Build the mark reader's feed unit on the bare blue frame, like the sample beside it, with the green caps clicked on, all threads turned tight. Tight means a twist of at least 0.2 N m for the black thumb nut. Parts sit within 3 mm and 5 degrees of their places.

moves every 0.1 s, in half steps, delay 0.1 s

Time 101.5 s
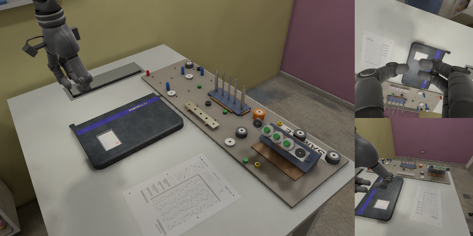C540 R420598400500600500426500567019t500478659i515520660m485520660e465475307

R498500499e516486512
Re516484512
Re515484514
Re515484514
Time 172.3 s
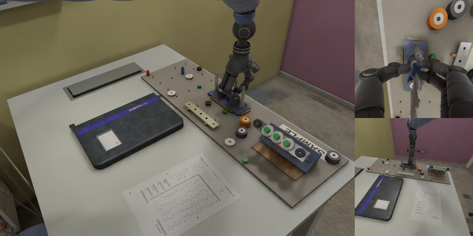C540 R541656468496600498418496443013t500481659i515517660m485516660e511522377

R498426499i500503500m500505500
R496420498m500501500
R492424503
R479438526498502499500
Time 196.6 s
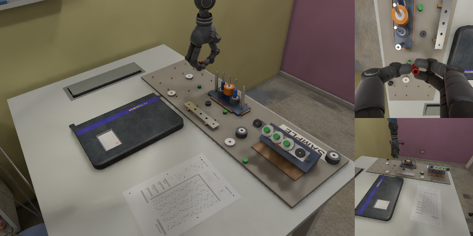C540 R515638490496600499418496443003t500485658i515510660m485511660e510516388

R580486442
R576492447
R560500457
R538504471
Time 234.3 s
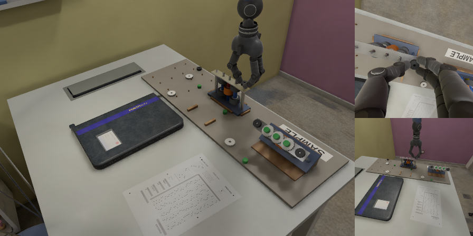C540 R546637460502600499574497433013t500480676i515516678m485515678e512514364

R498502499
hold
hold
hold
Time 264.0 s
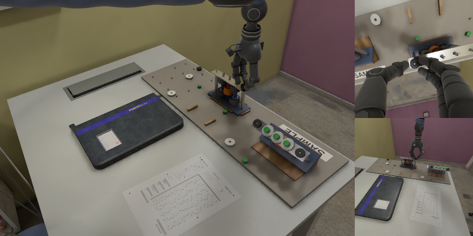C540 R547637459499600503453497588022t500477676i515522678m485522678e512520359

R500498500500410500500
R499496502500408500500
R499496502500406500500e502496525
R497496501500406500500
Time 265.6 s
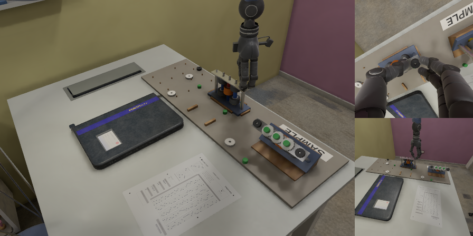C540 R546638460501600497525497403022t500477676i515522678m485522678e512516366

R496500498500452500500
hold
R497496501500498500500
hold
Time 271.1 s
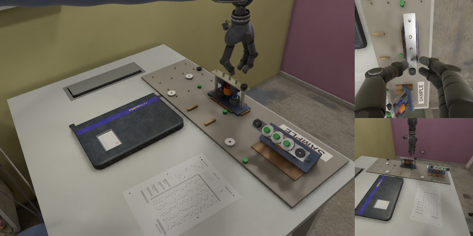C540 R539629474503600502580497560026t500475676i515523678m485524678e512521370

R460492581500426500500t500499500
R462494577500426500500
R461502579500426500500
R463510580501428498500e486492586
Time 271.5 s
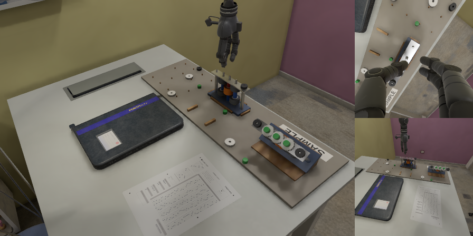C540 R531629492501600503534497594028t500474676i515524678m485524678e510520386

R463520580501428498500e481486588
R465528581501426498500e477496593
R462540582500426500500
R460548581500426500500
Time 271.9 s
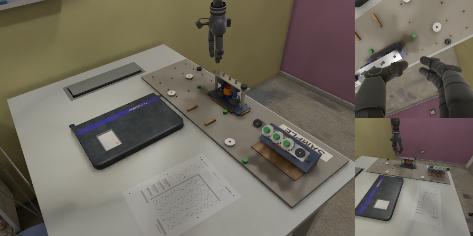C540 R523637511499600502479498598028t500474676i515524678m485525678e505519406

R461550579503426499500
R464550578503426499500
R463550580503426499500e451522605
R460552581501428498500
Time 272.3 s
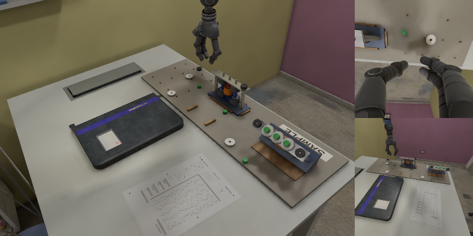C540 R515649529497600502429497570028t500474676i515524678m485525678e496523428

R462548577501430498500
R469538561503444499500
R480526539503460499500
R490512517501480498500
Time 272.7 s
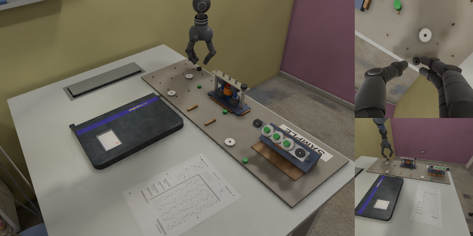C540 R509659543497600501406496534028t500474676i515524678m485525678e485527444

hold
hold
hold
R497508496
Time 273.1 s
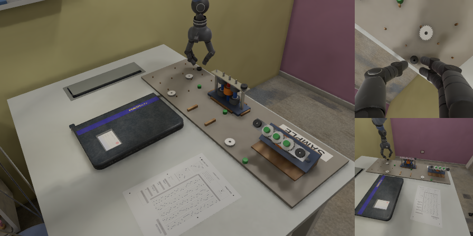C540 R509659544497600501405497532028t500474676i515524678m485525678e484528446

R497520496
R497526496
R496524498
R497518496
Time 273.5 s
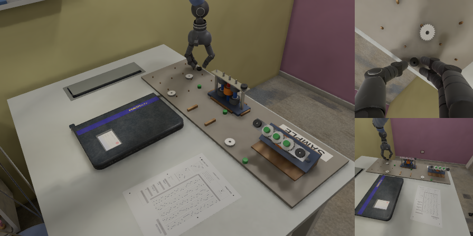C540 R509665544497600501405497532028t500474676i515524678m485525678e483532447

R499508497
R499504497
R496502498
R496500498
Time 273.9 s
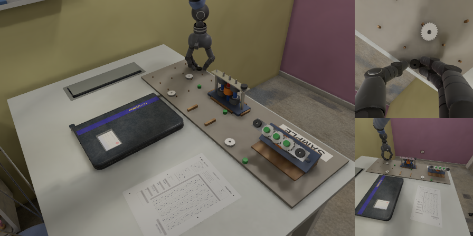C540 R509667544497600501405497532028t500474676i515524678m485525678e482533447

R497498496
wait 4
Rt500499501
hold
R497498496
hold
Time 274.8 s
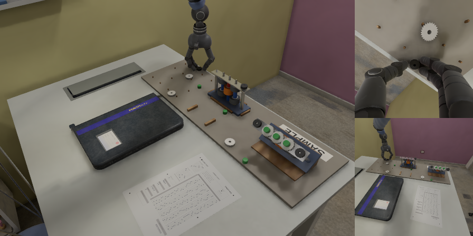C540 R509667544497600501405497532027t500475677i515524678m485525678e482533447

R497498496
Rt500498500
Rt500505500i500495500m500496500
hold
R497496496m500496500
Rt500506500i500495500m500495500
Rt500506500i500495500
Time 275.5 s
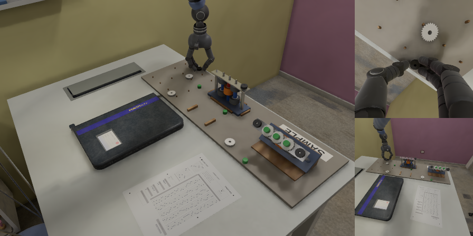C540 R509667543497600501405497532019t500478677i515520678m485521678e483533447

Rt500506500i500495500m500495500
Rt500502499i500499500m500499500
Rt500505498i500498499m500498499
Rt500507497i500496498m500496498
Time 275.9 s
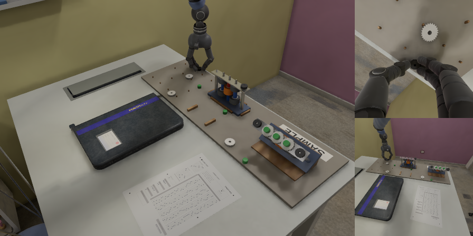C540 R509667543497600501405497532016t500480678i515518679m485518678e483533447

Rt500509496i500494497m500495498
R496490498m500495498
R496474498t500509497i500494498m500495498
R501464489502486501500m500494498
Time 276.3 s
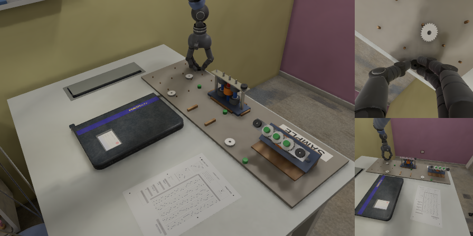C540 R509666543497600501405497532013t500482676i515517678m485518678e483532446

R505462476502462501500i500493498
R508462464500444500500
R511460457498432499500
R510460454498426499500
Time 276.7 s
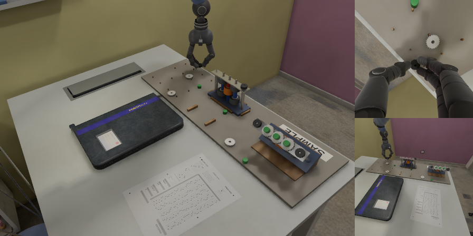C540 R510659538497600501400497500013t500482677i515517678m485518678e489523439

R510460454500426500500
R511462452500426500500
R511462452498424499500e517478473
R510462454498426499500e516486470
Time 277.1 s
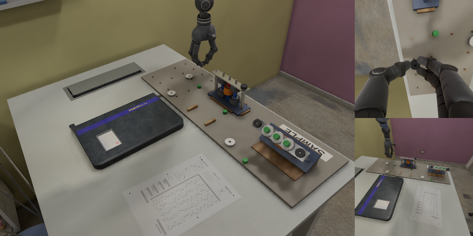C540 R513651527498600500416498445013t500482677i515517678m485518678e495514430

R511466452497426501500e519492469
R511468452497426501500e517490468
R511466452498424499500e517490464
R510462456500426500500e519486460
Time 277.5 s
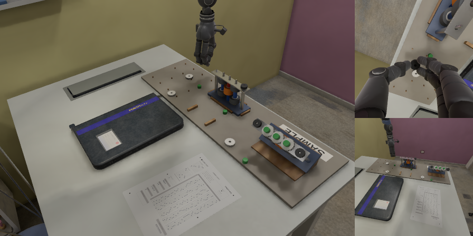C540 R516644517499600498460498408013t500482677i515517678m485518678e500510420

R510466454498426499500e514482465
R511468452498426499500
R509470453498426499500e514490460
R510470454500426500500e515498458
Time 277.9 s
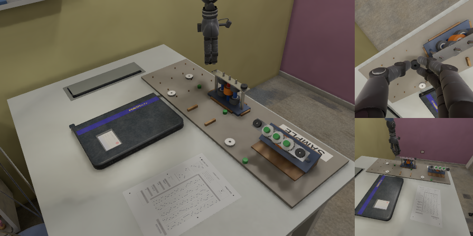C540 R519637507501600498517498401013t500482677i515517678m485518678e504505409

R511474452497424501500e513494458
R511480452497424501500
R510492454498426499500e512504461
R507500461500436500500e512518461
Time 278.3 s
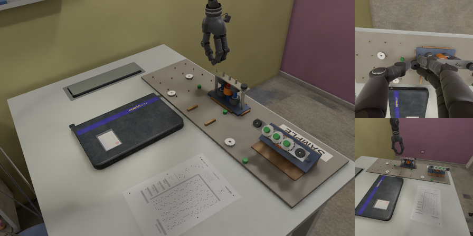C540 R522633497502600498568497427013t500482677i515517678m485518678e507503398

R505506469500456500500
R504504482498474499500
hold
R496498498
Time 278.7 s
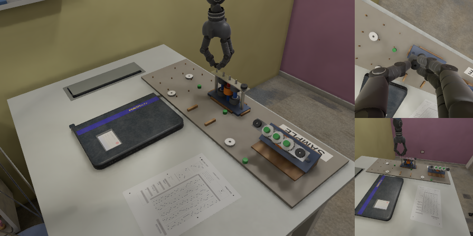C540 R524634491503600499587497450013t500482677i515517678m485518678e508505394

hold
hold
R496502500
R495508502
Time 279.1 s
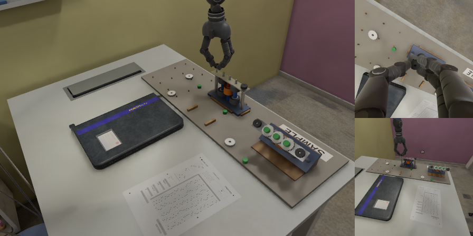C540 R524635491503600499587497450013t500482677i515517678m485518678e508505394

R496508500
R496506498
R496504498
R498502499
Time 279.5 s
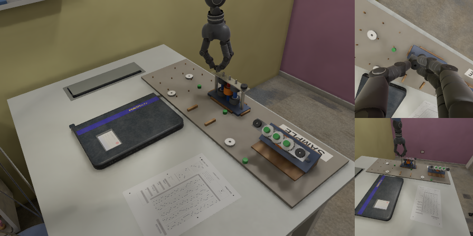C540 R523637492503600499587497450013t500482677i515517678m485518678e508506395

R498500499
hold
hold
hold
R497502496i500492497m500493498
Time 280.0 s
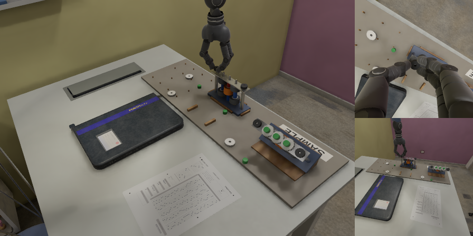C540 R523638492503600499587497450013t500482677i515517678m485518678e508506395

R497506496502506501500t500509497i500491497
R498502499502540501500
R498496499500578500500
R500494500500594500500e498514514
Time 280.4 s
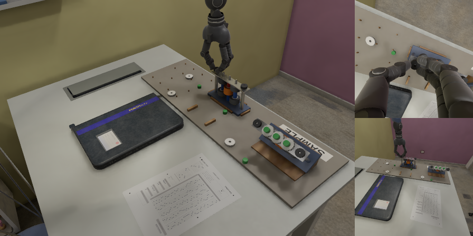C540 R523639492502600498568497426013t500482677i515517678m485517678e508508395

R500496500500596500500
R498496499500598500500
R499496497500596500500
R499496497502596501500
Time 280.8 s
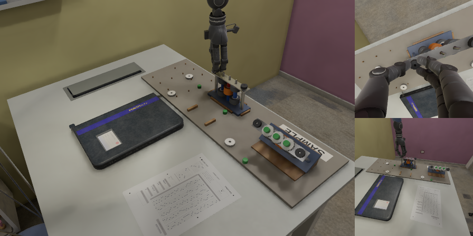C540 R524639492500600497500497400013t500482677i515516678m485517678e508512395

R499496497502598501500
R500496496500596500500e499512502
R500496496500596500500
R497496496500598500500
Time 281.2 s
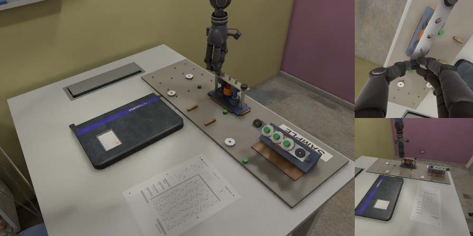C540 R525639492498600499432498427013t500481677i515516678m485517678e509514393

R497496496500598500500
R497496496500596500500e501514498
R495496496500594500500
R495496496500594500500
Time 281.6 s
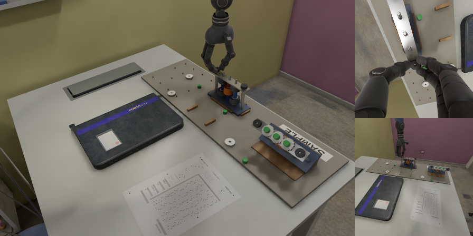C540 R525639491497600500400497492013t500481677i515516678m485517678e510517390

R496496494500592500500e502512496
R495496496502592501500
R495498496502592501500
R495498496499592502500
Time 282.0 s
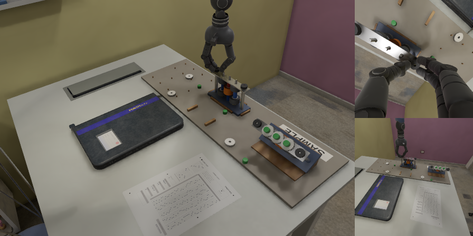C540 R525639491498600503419497559013t500481677i515516678m485517678e510520386

R495496497499592502500e499510502
R493498497500592500500
R493498497500592500500
R493498497500592500500e499512502
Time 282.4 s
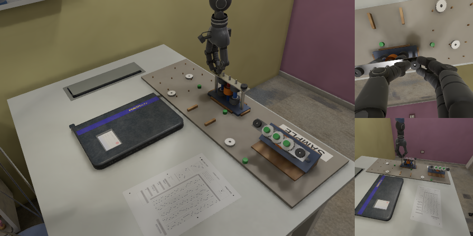C540 R524639491499600503478497597012t500482677i515516678m485517678e510522385

R494498499500592500500e497508501
R494498499500592500500
R494498499500592500500
R494498499500592500500e497510505
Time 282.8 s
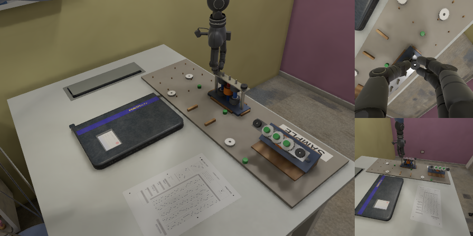C540 R524639491501600503546497589012t500482677i515516678m485517678e510524385

R494498499500592500500
R494498499500590500500
R494498499500564500500
R496498498500526500500
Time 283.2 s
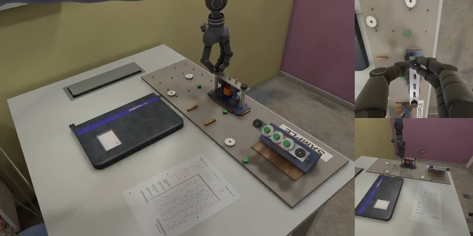C540 R523639491503600502589497545012t500482677i515517678m485517678e510525386

R496498498500506500500
hold
Rt500508497i500493498
Rt500504499i500497499m500497499
R496496498500498500500t500499500i500501500m500501500
R496492498500470500500t500498500i500502500m500502500
